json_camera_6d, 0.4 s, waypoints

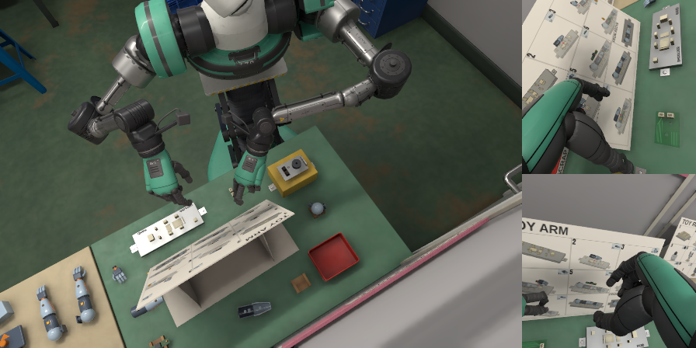R -178 41 845, 33 36 87, 7 91 -40, 26, tips 15 18 124, 15 75 125, 6 43 74, -10 40 66, -21 39 60. L -39 27 1007, 7 39 92, 44 -84 32, 96, tips 15 12 123, 23 -105 125, 6 -106 125, -10 -40 66, -21 -39 59. Base. Camera 1070, -6 -40 -91
{"right": {"position": [-0.178, 0.041, 0.845], "rotation": [0.941, -0.196, -0.276, 0.072, 0.913, -0.402], "gripper": 0.026, "thumb": [0.015, 0.018, 0.124], "index": [0.015, 0.075, 0.125], "middle": [0.006, 0.043, 0.074], "ring": [-0.010, 0.040, 0.066], "little": [-0.021, 0.039, 0.060]}, "left": {"position": [-0.039, 0.027, 1.007], "rotation": [-0.893, -0.385, 0.233, 0.445, -0.835, 0.324], "gripper": 0.096, "thumb": [0.015, 0.012, 0.123], "index": [0.023, -0.105, 0.125], "middle": [0.006, -0.106, 0.125], "ring": [-0.010, -0.040, 0.066], "little": [-0.021, -0.039, 0.059]}, "base": [0.000, 0.000, 0.000]}

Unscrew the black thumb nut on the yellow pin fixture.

{"right": {"position": [-0.173, 0.036, 0.843], "rotation": [0.943, -0.195, -0.269, 0.072, 0.911, -0.406], "gripper": 0.026, "thumb": [0.015, 0.019, 0.125], "index": [0.015, 0.076, 0.125], "middle": [0.006, 0.044, 0.074], "ring": [-0.010, 0.041, 0.066], "little": [-0.021, 0.039, 0.059]}, "left": {"position": [-0.034, 0.023, 1.006], "rotation": [-0.893, -0.386, 0.229, 0.445, -0.832, 0.331], "gripper": 0.096, "thumb": [0.015, 0.012, 0.124], "index": [0.023, -0.106, 0.125], "middle": [0.006, -0.106, 0.125], "ring": [-0.010, -0.040, 0.065], "little": [-0.021, -0.039, 0.059]}, "base": [-0.037, 0.053, 0.178]}
